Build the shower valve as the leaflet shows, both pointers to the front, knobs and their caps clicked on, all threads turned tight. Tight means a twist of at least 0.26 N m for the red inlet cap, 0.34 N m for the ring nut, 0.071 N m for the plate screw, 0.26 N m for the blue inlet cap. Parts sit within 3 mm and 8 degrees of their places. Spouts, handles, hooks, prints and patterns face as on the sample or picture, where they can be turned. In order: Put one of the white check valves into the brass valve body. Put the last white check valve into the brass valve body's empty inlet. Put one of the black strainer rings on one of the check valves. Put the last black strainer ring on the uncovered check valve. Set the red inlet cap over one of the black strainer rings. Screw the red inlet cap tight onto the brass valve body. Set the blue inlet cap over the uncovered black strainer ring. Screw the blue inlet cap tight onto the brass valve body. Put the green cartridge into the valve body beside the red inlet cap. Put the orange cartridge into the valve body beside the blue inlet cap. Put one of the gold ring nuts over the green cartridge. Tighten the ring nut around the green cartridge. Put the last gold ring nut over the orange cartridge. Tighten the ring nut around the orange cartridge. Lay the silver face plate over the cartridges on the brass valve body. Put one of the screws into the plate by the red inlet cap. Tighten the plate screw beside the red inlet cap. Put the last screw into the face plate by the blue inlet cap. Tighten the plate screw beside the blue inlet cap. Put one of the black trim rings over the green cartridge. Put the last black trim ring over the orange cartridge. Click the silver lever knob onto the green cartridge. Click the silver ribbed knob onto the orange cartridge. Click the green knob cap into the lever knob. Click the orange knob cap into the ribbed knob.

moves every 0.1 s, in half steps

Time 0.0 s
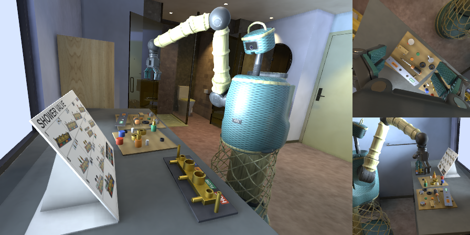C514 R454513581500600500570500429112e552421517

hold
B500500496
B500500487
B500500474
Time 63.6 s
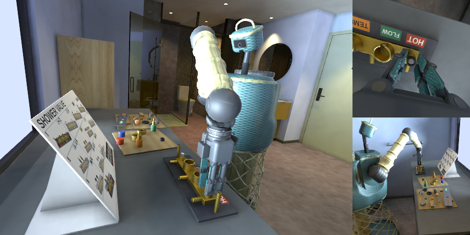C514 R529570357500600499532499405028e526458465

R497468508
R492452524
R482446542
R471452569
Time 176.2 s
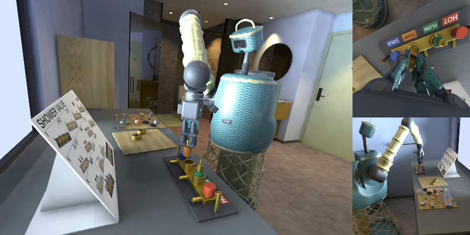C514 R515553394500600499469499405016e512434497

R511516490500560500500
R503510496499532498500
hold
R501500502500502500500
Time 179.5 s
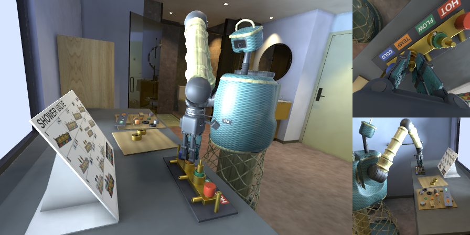C514 R517565392500600499446499416016e518437489

R500500500500500500510
R500500500500500500509
hold
hold
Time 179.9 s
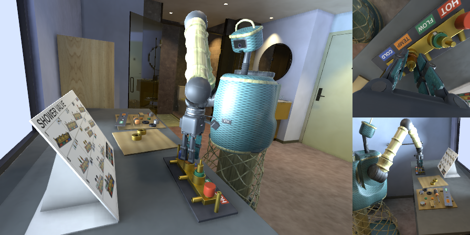C514 R517565392500600499446499416025e518436489

hold
hold
R500482500
R498464501500496500500e493488519
R496444506500480500500e478484533
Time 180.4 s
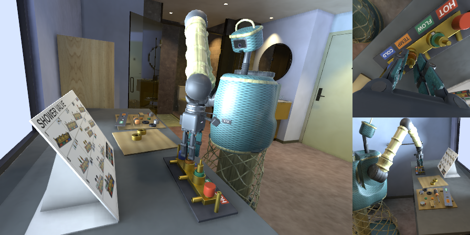C514 R517561392500600498447499415025e518435491

R487432515500462500500e465484546
R469422533500444500500e444482567
R450426553500430500500e421486585
R433460572500424500500e404500591
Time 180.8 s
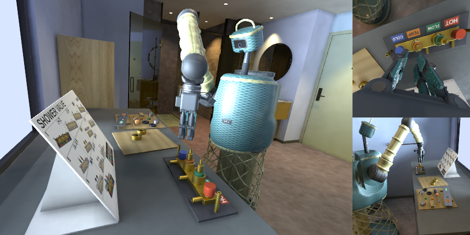C514 R511545399500600498485498401025e506431506

R425496583502422499500e397516590
R422518587502424499500e395528586
R422528587500424500500e398536587
R422532587500424500500e404542586
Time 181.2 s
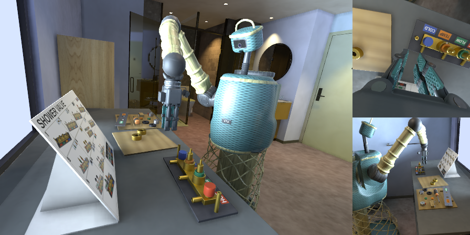C514 R493547418500600498542498409025e483436526

R422534587503422501500e409548588
R423532584501422502500e415554590
R423532584500424500537e422558596
R424532586500424500500e431560596
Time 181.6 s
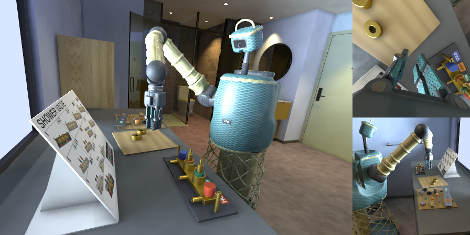C514 R476555437501600498586498449025e463448547

R423534584501424502500e437564595
R429536579501424502500e445566589
R436538569501424502500e454566580
R451538555501422502500e463560562
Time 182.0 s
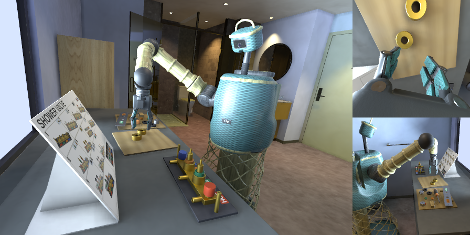C514 R460563455501600498600499504062e451463568

R464534540501424502500e472550543
R480528523501436502500e480538523
R492522511502454499500
R497512504502474499500
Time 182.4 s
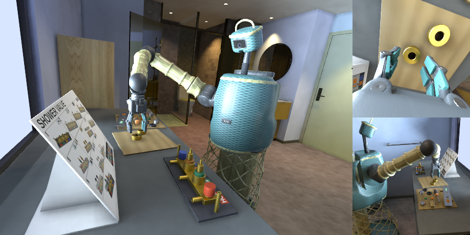C514 R454570461501600498586500550062e446472574

hold
hold
hold
R502500499
hold
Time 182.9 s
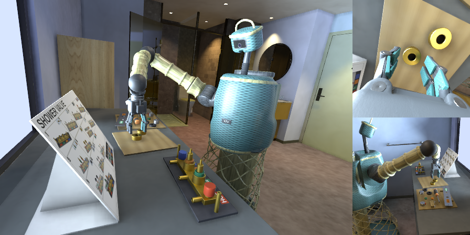C514 R454570461501600499585500553062e446472574

R504500498
hold
hold
hold
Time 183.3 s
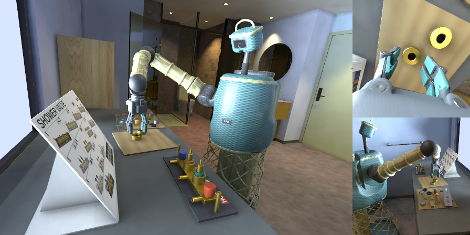C514 R454570461501600499585500553062e446472574

R499508503
R497518504
R497526504
R498526501
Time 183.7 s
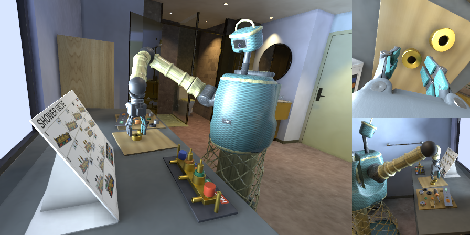C514 R453575462501600499585500553062e445473574

R500518500
R502508499
hold
hold
R500500500501500502482
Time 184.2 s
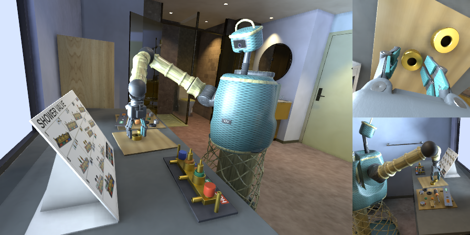C514 R453577462501600499585500553062e445474573

hold
hold
hold
hold
hold
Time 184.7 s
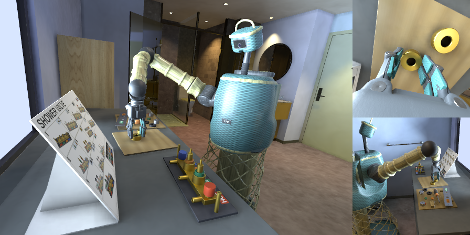C514 R453577462500600499585500553050e445473572

R503500501500500500490
R502498499
R507484492e500500500
R514470482500498500500
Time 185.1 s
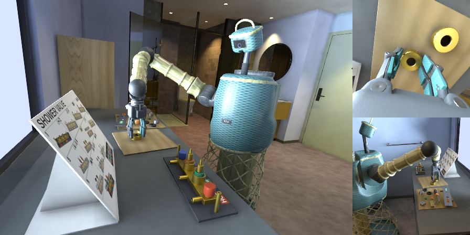C514 R454575461501600499585500553050e445474572

R528462466500482500500
R544458448500462500500
R558458427500442500500e509484431
R568460411498428501500e508490416
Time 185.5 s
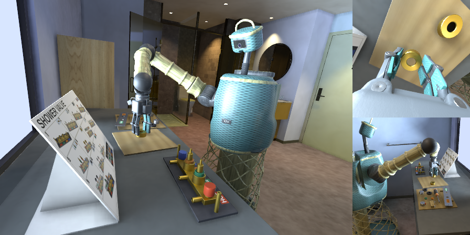C514 R461568452501600500572500569050e447469562

R575462403498424501500e512492405
R577464403499422498500e516494401
R579466402499422498500e520498399
R579466402499424498500e523502400
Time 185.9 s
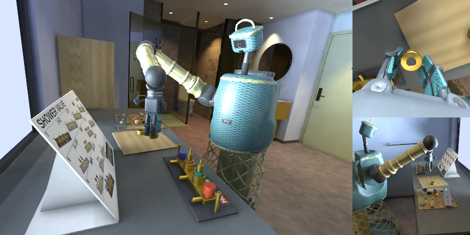C514 R480558428501600500513500599050e451468540

R579464402498422501500e525506401
R579464402498422501500e530508401
R577466403497424499500e534510401
R579466402499422498500e539514401
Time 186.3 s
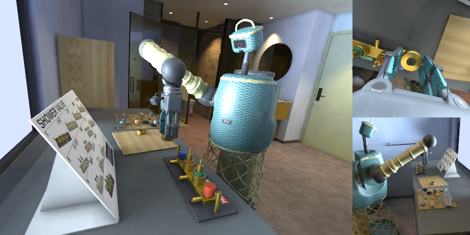C514 R497551407500600500456500590050e458469517

R579466402500422500500e542518399
R579468402498422501500e548520401
R575474406497422499500e549522408
R568486416497422499500e546528416
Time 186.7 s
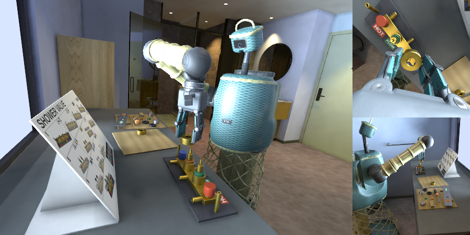C514 R514544385500600500412500548050e469474495

R552504433497424499500e536534432
R538520450498426501500e524538448
R522526472498436501500e508536467
R508524489498452501500
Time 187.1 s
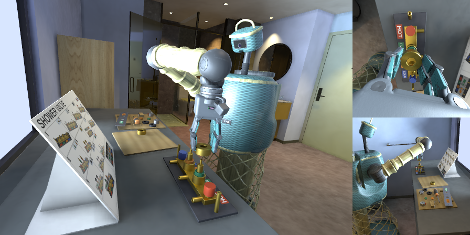C514 R523547374500600500400500496050e475482483

R502512499499472498500
hold
R500500500
hold
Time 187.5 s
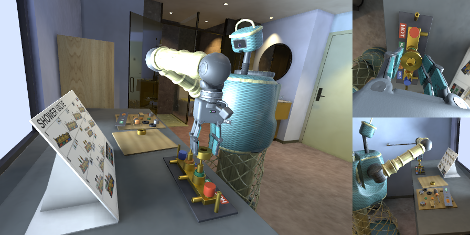C514 R524549373501600499401501483050e474484482

hold
hold
R499498503
hold
R498498501
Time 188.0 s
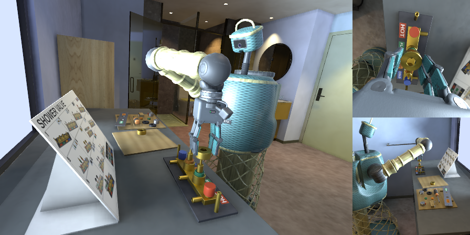C514 R523549373501600499401500483050e474484482

hold
hold
hold
R499504503
R497510504
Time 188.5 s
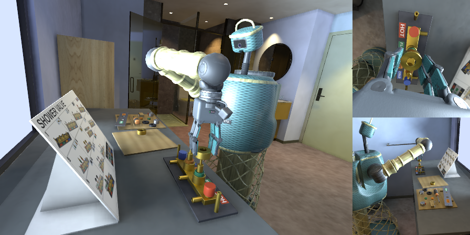C514 R523549374501600499401500484050e473484482

R496516502
R498520501
R500526500
R502530499
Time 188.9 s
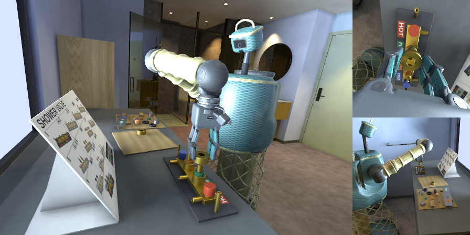C514 R523554374501600499401500484050e473485482

R500532500e495520494
R501532502
R501532502
R500530500
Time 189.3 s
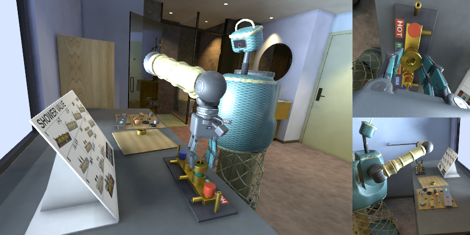C514 R523562374501600499401500484050e472489481

R502524499
R500518500
R501512502
R500508500
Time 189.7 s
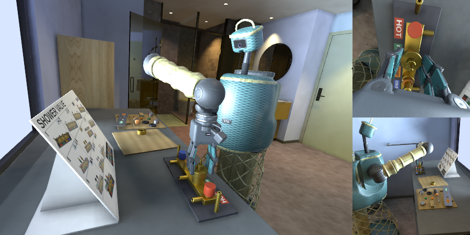C514 R523566374501600499401501484050e471491481

R498506501
hold
hold
R498506501501544502500e504496498
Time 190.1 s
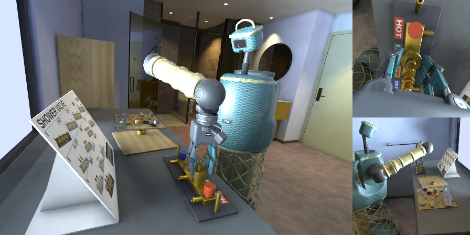C514 R523566374501600499401501488050e471491481

R498506501501588502500
R498506501501604502500e515472499
R498506501503606501500
R498506501503606501500e519470498
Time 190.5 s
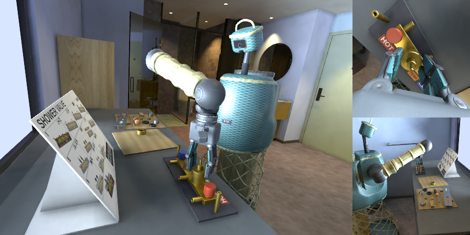C514 R523566374501600499421501561050e474485481

R498506501503604501500
R496506502503604501500e521468498
R496506502503606501500
R496508502503610501500e528462498
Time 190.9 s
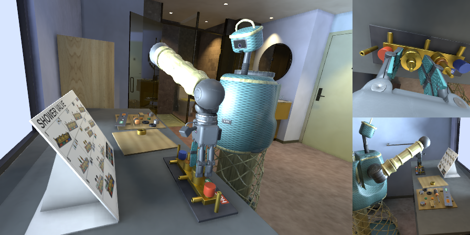C514 R523566374502600499479502598050e478478481

R496508502503610501500e530462497
R496508502504610503500e533462495
R496508502504610503500e537462493
R496508502505610502500e541462493
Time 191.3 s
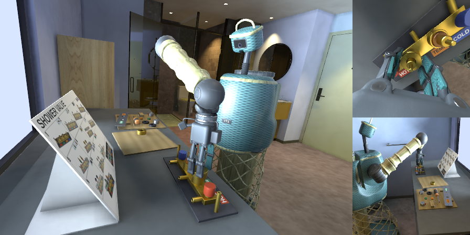C514 R523566374501600498558501581050e485469481

R496508502504612500500e548460493
R495508503504616500500e552458493
R495508503503616501500e556458491
R495506503504608503500e553462490
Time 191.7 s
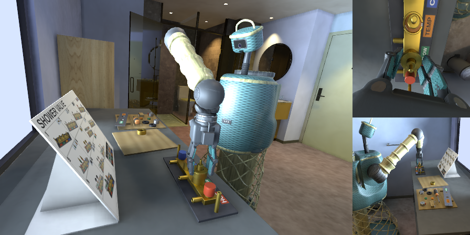C514 R523566374501600498600499499049e496459481

R494506501505580502500
R494506501503554501500
R494506501501542502500
R492506502501538502500
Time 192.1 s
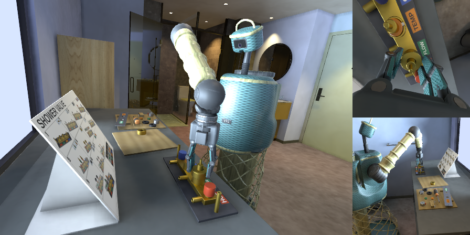C514 R524566374501600498593498463049e503454479

R492506502501538502500
R492506502501546502500
R492508502503574501500e543482493
R492508502503602501500e561476488
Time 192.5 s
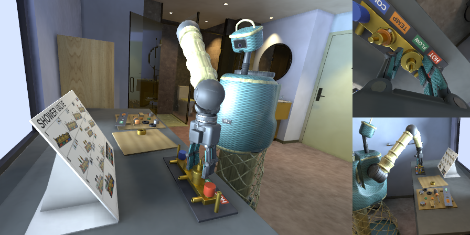C514 R524566374502600498563498422049e510451479

R493508503504614503500e574474487
R491508504504616503500e579476484
R491506504504616505500e585480483
R490506503504612505500e584486481
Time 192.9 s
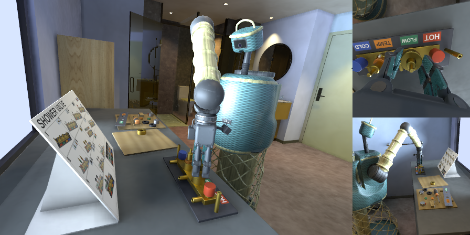C514 R524566373502600498492498400049e525445477

R490506503504604505500e556494486
R490506503504594505500e521500492
R490506503504570503500e508502494
R490506503504534503500e506502495
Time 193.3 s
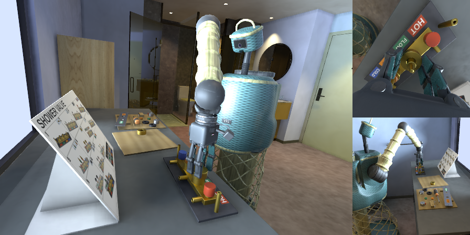C514 R524566373501600498430499429049e532444475

Re505504496
R490506503503502501500
hold
R498500501500500500500
hold
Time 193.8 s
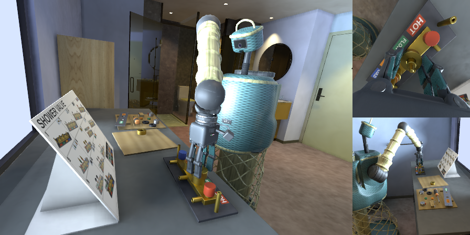C514 R524566373501600498429500430049e532444475

hold
hold
R500498500
hold
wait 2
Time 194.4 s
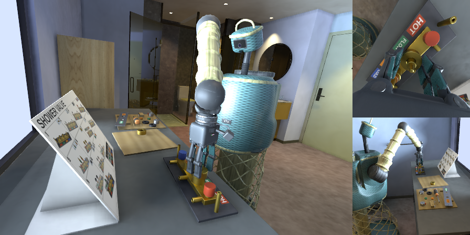C514 R524566373501600498429500430049e532444475

R496502502503452501510
R493506503503404501506e433518508
R493506503500390500500e417522511
R498502501499388498500e419524512
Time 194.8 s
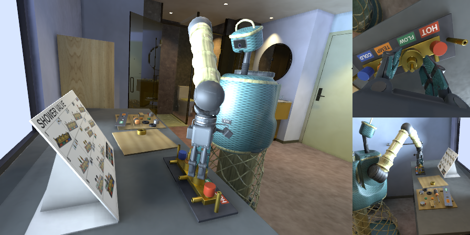C514 R523566374500600500468500405055e521447477

R502498499499386498500
R502500499500388500500e427532511
R502500499499388498500
R503500501499388498500
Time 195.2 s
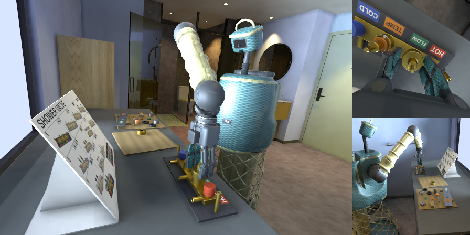C514 R523566374501600499560499420055e505454479

R501500502500388500500e439540507
R501498502500388500500
R500500500499388498500e445544506
R502500499499388498500
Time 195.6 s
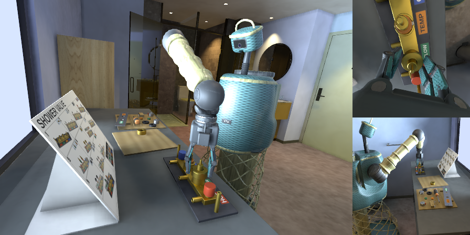C514 R523566374501600499599499483055e492463480

R502500499500392500500e454546502
R500498500500392500500
R500500500499394498500
R502500499499394498500e466540503
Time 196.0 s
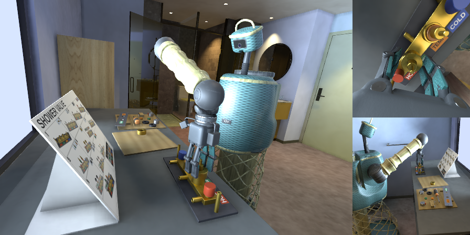C514 R522566374501600499572500569055e483472481

R503500501500392500500
R502500499500392500500e471540501
R502498499499392498500
R500500500499392498500e476540501
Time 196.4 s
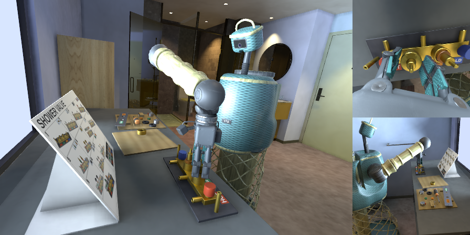C514 R523566374501600500509500600055e477480481

R503500501498394501500
R503500501498396501500e482532500
R502498499500398500500
R500502500500398500500e484534499
